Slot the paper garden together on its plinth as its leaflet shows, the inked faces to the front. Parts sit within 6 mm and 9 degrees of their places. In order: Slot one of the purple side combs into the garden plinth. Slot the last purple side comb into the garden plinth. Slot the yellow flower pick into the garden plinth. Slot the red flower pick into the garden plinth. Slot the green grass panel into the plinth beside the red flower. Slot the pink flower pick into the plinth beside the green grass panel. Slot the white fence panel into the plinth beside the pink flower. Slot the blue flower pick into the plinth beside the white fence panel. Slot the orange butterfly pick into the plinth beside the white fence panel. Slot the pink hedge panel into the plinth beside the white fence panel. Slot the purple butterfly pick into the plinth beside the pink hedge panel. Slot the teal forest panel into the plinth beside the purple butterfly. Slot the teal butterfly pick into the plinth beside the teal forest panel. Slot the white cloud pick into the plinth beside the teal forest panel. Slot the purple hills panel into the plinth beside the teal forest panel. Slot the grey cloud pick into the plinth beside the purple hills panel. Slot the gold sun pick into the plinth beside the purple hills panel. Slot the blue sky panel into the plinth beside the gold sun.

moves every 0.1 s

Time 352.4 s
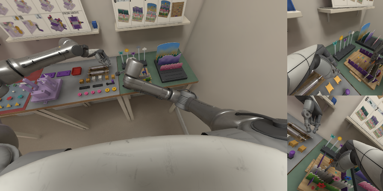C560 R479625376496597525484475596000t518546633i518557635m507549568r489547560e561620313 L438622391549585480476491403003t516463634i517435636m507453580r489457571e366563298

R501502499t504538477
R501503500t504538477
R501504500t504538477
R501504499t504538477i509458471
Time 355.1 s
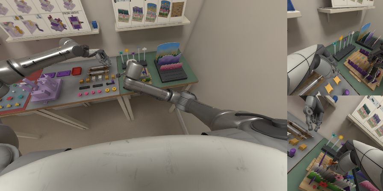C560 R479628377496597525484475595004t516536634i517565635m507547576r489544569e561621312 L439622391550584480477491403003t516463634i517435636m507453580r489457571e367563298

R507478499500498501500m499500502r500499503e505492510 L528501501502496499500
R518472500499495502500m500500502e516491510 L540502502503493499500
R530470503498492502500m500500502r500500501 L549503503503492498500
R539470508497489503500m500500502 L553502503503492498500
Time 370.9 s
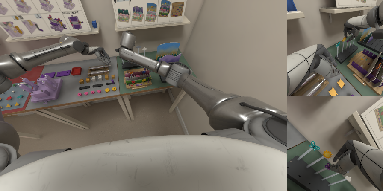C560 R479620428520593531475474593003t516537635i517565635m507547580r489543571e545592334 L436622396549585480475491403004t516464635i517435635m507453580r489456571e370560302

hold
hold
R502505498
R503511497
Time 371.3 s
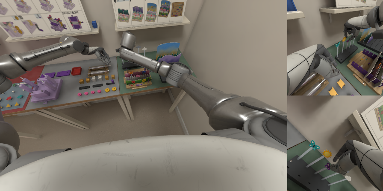C560 R480620428519593531475474593003t516537635i517565635m507547580r489543571e546593334 L436622396549585480475491403004t516464635i517435635m507453580r489456571e370560302

R502513498
R502511499
R501506499
hold
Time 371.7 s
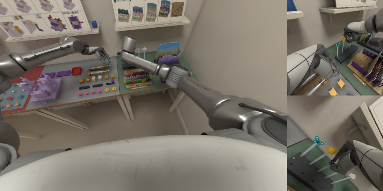C560 R480625427520593531475475593003t516537635i517565635m507547580r489543571e546595332 L436622396549585480475491403004t516464635i517435635m507453580r489456571e370560302

hold
hold
R502499499t501504500i500498501
Rt501506500i500496501
Ri501495500
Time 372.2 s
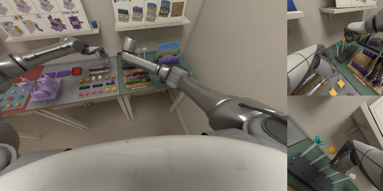C560 R480625427519593531475474593000t517541635i517563636m507547580r489543571e546595332 L436622396549585480475491403004t516464635i517435635m507453580r489456571e370560302

Rt501505500i501493500
Rt500502500
Rt501514495i502485494m500500498r500500499
Rt504530486i506469484m500500496r500500497
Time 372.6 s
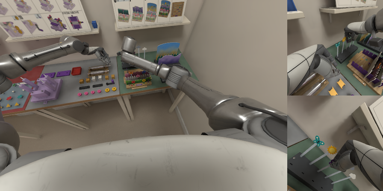C560 R480625427520593531475474593000t517544634i518557636m507547579r489544570e546595333 L436622396549585480475491403004t516464635i517435635m507453580r489456571e370560302

Rt506543474i509459472
Rt506542474m500500497r500500497
Rt506541475m500500497r500500497
Rt505540476i509458472m500500497r500500497
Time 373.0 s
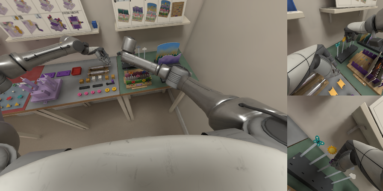C560 R480625427520593531475475593000t518547633i518558636m507547575r489544566e546595332 L436622396549585480475491403004t516464635i517435635m507453580r489456571e370560302

Rt505539476m500500497r500500497
R501496498t505539476m500500497r500501497
R501493498t505539476m500500497r500501497
R501489499t505539476m500500497
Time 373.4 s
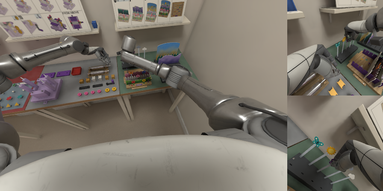C560 R480624427520593531475474593000t518547633i518558636m507547571r489545562e546595333 L436622396549585480475491403004t516464635i517435635m507453580r489456571e370560302

R501485499t505539476m500500497r500501498e499491505
R502479495499501500500t505539476m500501498e501489506
R504471489t505539476m500501498r500501499
R506468479499501500500t505539476r500501499
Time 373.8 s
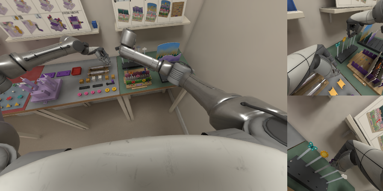C560 R481614424520593530476475594000t518547633i518558636m507548568r489546561e548592335 L436622396549585480475491403004t516464635i517435635m507453580r489456571e370560302

R509473466498501499500t505539476i509457471 L502498498
R511483456498501499500t505539476
R512497452498502499500t505539476
R512508453498502499500t505539476e514520488
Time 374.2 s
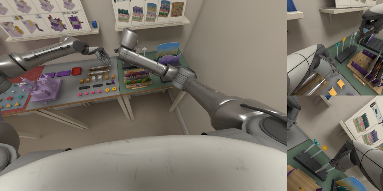C560 R485609406520594528477476594000t518547633i518558636m507549568r489546560e554597332 L436622396549585480475491403004t516464635i517435635m507453580r489456571e369560302

R511514456t505539476e513520487
R509515464498501499500t505539476e509518488
R507513473t505539476
R504508484498501499500t505539476
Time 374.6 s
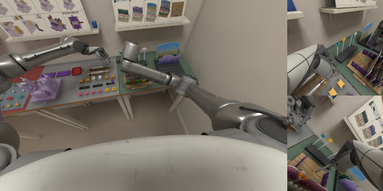C560 R488615392521594527478478595000t518547633i518558636m507549568r489546560e559605327 L436622396549585480475491403004t516464635i517435635m507453580r489456571e369560302

Rt505539476
R501500498t505539476
Rt505539476
Rt505539476
Rt505539477
Rt505539477
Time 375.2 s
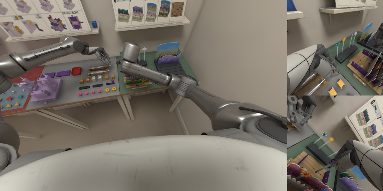C560 R488615392522594526478479595000t518547633i518558636m507549568r489546560e559606326 L436622396549585480475491403004t516464635i517435635m507453580r489456571e370560302

R502501493501500500500t505539476
R505506483502500501500t505539476
R507511480503501501500t505539476
R506514485t505539477
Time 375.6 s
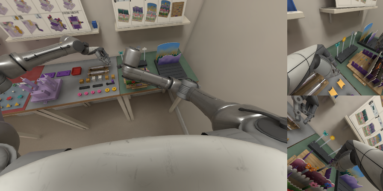C560 R489618386521594528479476595000t518547633i518558636m507549568r489546560e562610323 L436622396549585480475491403004t516464635i517435635m507453580r489456571e370560302

R503512491501500500500t505539477
R501506496t505539477
Rt505539477
R501499499t505539477
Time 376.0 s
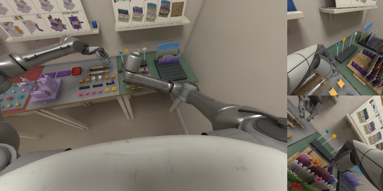C560 R490621384521593529479475595000t518547633i518558636m507549568r489546560e563612321 L436622396549585480475491403004t516464635i517435635m507453580r489456571e370560302

Rt505539477
Rt505539477
Rt505539477
Rt505539477
Rt505539477
Rt505539477
R501500499t505539477
R501502499t505539477
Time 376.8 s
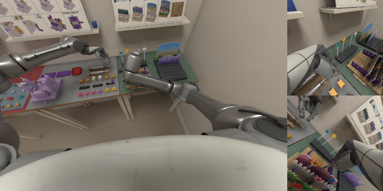C560 R490621384521593529479476595000t518547633i518558636m507549568r489546560e563612321 L436622396549585480475491403004t516464635i517435635m507453580r489456571e370560302

R502504499t505539477
R502505500t505539477
R501504500t505539477
Rt505538477
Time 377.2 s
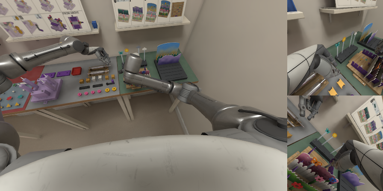C560 R490623385521593529479475595000t518547633i518558636m507549568r489546560e563613321 L436622397549585480475491403004t516464635i517435635m507453580r489456571e370560303

Rt505538477i510456470
Rt505538477
Rt505538477
R502500499t504538477
R502496499t504538477
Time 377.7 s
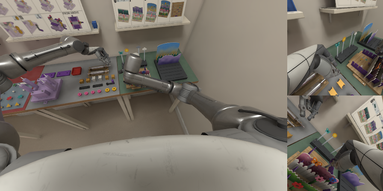C560 R490622385521593529479476595000t518547633i518558636m507549568r489546560e563613321 L436622397549585480475491403004t516464635i517435635m507453580r489456571e370560303

R501494499t504538477
R501495499t504538477
Rt504538477
Rt504538477
Rt504538477
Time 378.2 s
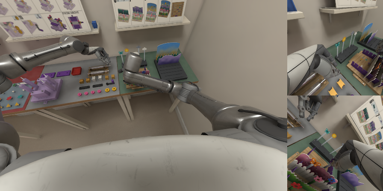C560 R490621385521593529479476595000t518547633i518558636m507549568r489546560e563612321 L436622396549585480475491403004t516464635i517435635m507453580r489456571e369560302

R501499499t504538477
Rt504538477
Rt504538477
Rt504538477
Rt504538477
R501500499t504538477
R501502499t504538477e502498502
R501503499t504538477
R501504500t504538478
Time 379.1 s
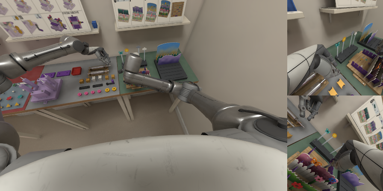C560 R490622385521593529479476595000t518547633i518558636m507549568r489546560e563612321 L436622396549585480475491403004t516464635i517435635m507453580r489456571e370560302

R501504499t504538478
Rt504538478
Rt504538477
Rt504538477
Rt504538477
R502500500t504538477
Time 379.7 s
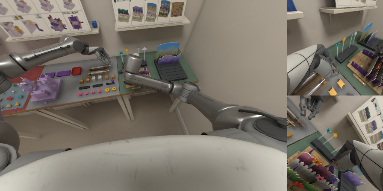C560 R490623384521593529479476595000t518547633i518558636m507549568r489546560e563613321 L436622396549585480475491403004t516464635i517435635m507453580r489456571e370560302

R502504500t504538477
R501506499t504538478
Rt504538478
Rt504538478
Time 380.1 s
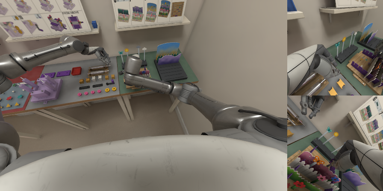C560 R490625385521593529479476595000t518547633i518558636m507549568r489546560e564613320 L436622396549585480475491403004t516464635i517435635m507453580r489456571e370560302

Rt503538478
Rt503538478
Rt502524488i506471485
Rt500504498i501495498
Rt500499500i500501500
Ri500501500
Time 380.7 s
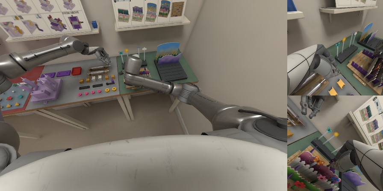C560 R490625385521593529479476595000t518545634i518560636m507549568r489546560e564613320 L436622396549585480475491403004t516464635i517435635m507453580r489456571e370560302

Ri500501500
Rt500500499
Rt500497499i500503499
Rt499492500i499506499m500500502r500498504
Rt499492501m500499508r500499506
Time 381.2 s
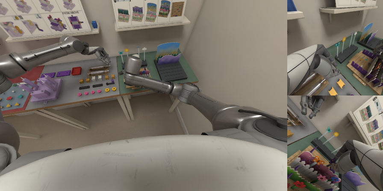C560 R490625385521593529479476595001t517539633i517564635m507548569r489545562e564613320 L436622396549585480475491403004t516464635i517435635m507453580r489456571e370560302

Rt499495501i499502500m500499505r500499506
R501496499m500499508r500499506 L505499500500499500500
R502487499m500500506r500499505 L515499501501498500500
R507479499499498501500r500499504 L527500503502496499500
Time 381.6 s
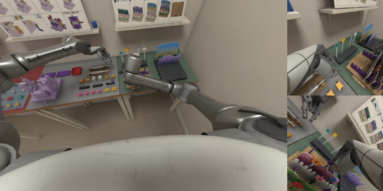C560 R490622385521593529478476595004t516536634i517565635m507547579r489544570e564613320 L440622397550585481478492403004t516464635i517435635m507453580r489456571e370560303

R518475499498495503500m500500502 L539501505503494499500
R531475503497491506500 L548501506503492499500
R540476510495488508500e547489500 L553501506503491498500
R543479518494486509500 L555502506504491498500
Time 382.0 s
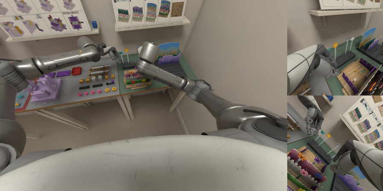C560 R503612387508596525467479592004t516536634i517565635m507547580r489543571e577610321 L460623401553584490489496401004t516464635i517435635m507453580r489456571e376565308

R541482527493485509500 L554503507504492498500
R539484533494485509500 L553503507504491497500
R538485537494485510500 L553502507504491497500
R537486539494485510500 L553502507504491498500e541531514
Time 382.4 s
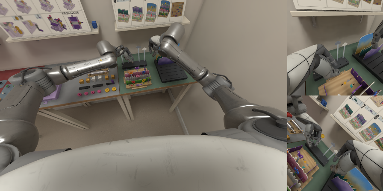C560 R518606401491598516449482584003t516536634i517565635m507547580r489543571e595601321 L483624404556583501501501400004t516464635i517435635m507453580r489456571e389580313

R537485540494485510500 L552502509504491498500e545527515
R536486540494486510500 L551502513504491498500e549525514
R535486539495487510500 L549501517504491498500
R530488534496488509500 L547500521504491498500
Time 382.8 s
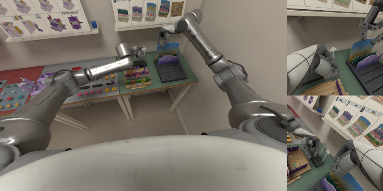C560 R532600418475597503435481573003t516536634i517565635m507547580r489543571e602588325 L505625411558581512514505401004t516464635i517435635m507453580r489456571e409589319

R522491525497491506500 L544500526504491498500
R513493515498495504500 L541502528504491498500e561504511
L538507525503492499500
L532512518503495499500
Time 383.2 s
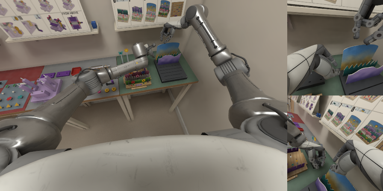C560 R537599423470595499431479569003t516536634i517565635m507547580r489543571e600582329 L523628423558579521524508403004t516464635i517435635m507453580r489456571e433592323

R499499498 L523513510
L512511504501498500500
L504506500
hold
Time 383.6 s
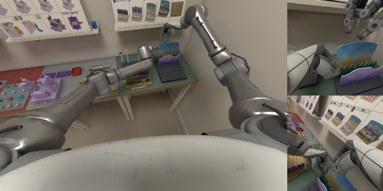C560 R537599423470595499431479569003t516536634i517565635m507547580r489543571e600582329 L528632425558578523526509404004t516464635i517435635m507453580r489456571e444593323

L498499499
hold
hold
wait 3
R497498498 L497499498
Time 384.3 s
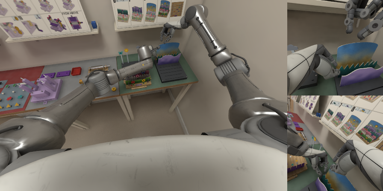C560 R537599423470595499431479569003t516536634i517565635m507547580r489543571e600582329 L528632425558578524526510404004t516464635i517435635m507453580r489456571e444593323

hold
hold
hold
L503503499
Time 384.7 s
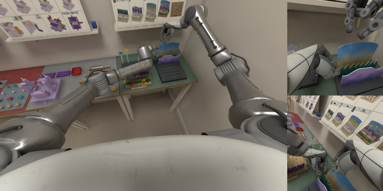C560 R537599423470595499431479569003t516536634i517565635m507547580r489543571e600582329 L527632425557578524526510404004t516464635i517435635m507453580r489456571e444594323

L507508500
L509510500
L507509500
L504504499
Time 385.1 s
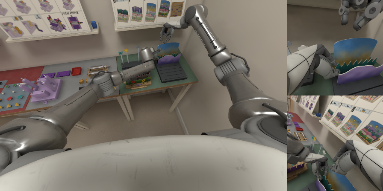C560 R537599423470595499431479569003t516536634i517565635m507547580r489543571e599582329 L531637426558578523526509404004t516464635i517435635m507453580r489456571e449594322

hold
hold
hold
Lt501497500i500501500
Lt501494500i500504500
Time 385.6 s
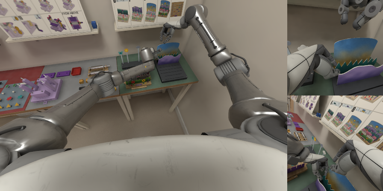C560 R537599423470595499431479569003t516536634i517565635m507547580r489543571e600582329 L531637426558578524526510404003t516463635i517435635m507453580r489456571e450594322

Lt501494500
Lt501494500i500505500
Lt501495500i501505500
Li501505500
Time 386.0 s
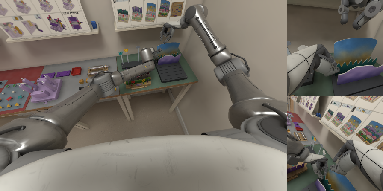C560 R537599423470595499431479569003t516536634i517565635m507547580r489543571e599582329 L531637426557578524526510404000t517456635i517440636m507453580r489456571e450594322

Lt501492497i501508497
Lt503475489i504523489m500500497r500500497
Lt506461477i508536477
Lt506457473i509540473m500500496r500500497
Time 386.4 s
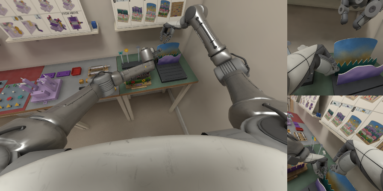C560 R537599423470595499431479569003t516536634i517565635m507547580r489543571e599582329 L531637426557578524526509404000t518454634i518442635m507453578r489456569e450594322

Lt506458474i509540473m500500497r500500497
Lt506459475m500500497r500500497
Lt505460475m500500497r500500497
Lt505459475m500500497r500499497
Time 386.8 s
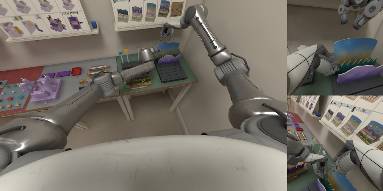C560 R537599423470595499431479569003t516536634i517565635m507547580r489543571e599582329 L531637426557578524526510404000t518453634i518442635m507453573r489456565e450594322

Lt505459475m500500497r500499497
L499495499t505460475m500500497r500499497
L499489499t505460475m500500497r500499497
L499484499t505459475m500500497
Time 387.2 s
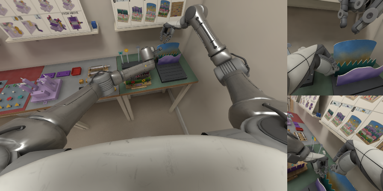C560 R536599423470595499431479569003t516536634i517565635m507547580r489543571e599582329 L531634426557578524526510404000t518453634i518442635m507452570r489455561e450594322

L496481498t505460475m500499498r500499499e493491506
L488482495t505460476i509541473m500499498e483493505
L477484493t505460476e473498502
L464487490t505460475e462501499
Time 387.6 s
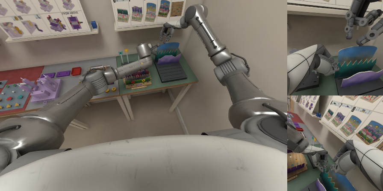C560 R536598423470595499431479569003t516536634i517565635m507547580r489543571e599582329 L524627424557578524527510404000t518453634i518442635m507451568r489454560e441592324

L456488487t505460475e453502496
L452488486t505460475e451501493
L451488486t505460475e452499491
L450488486t505460476e453497489
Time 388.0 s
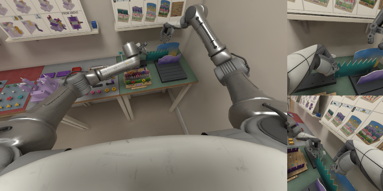C560 R537598423470595499431479569003t516536634i517565635m507547580r489543571e600582329 L504622419557578524527510404000t518453634i518442635m507451568r489454560e420593321

L451488486t505460476e454495488
L451489486t505460475i509541472e456492487
L451489484t505460475e456491484
L455491476t505460475e457495479
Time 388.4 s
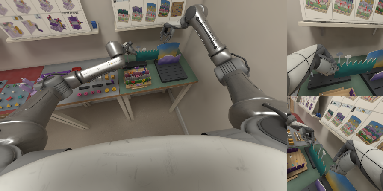C560 R537599423470595499431479569003t516536634i517565635m507547580r489543571e600582329 L484617413557578524527510404000t518453634i518442635m507451568r489454560e400591314

L461494468500500500500t505460476e460500475
L468498460t505460476e463504471
L474500455500499499500t505460476e467506469
L478502455500499499500t505460476e470506468
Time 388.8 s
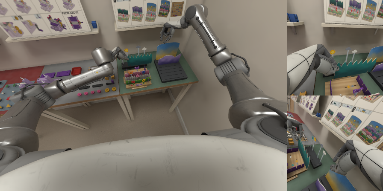C560 R537598423470595499431479569003t516536634i517565635m507547580r489543571e600582329 L471617396557578526528511405000t518453634i518442635m507451568r489454560e383592302

L481502459t505460476e475505471
L485501468500500500500t505460476e481503477
L490501479t505460476e488501485
L496500489t505460476e494500493
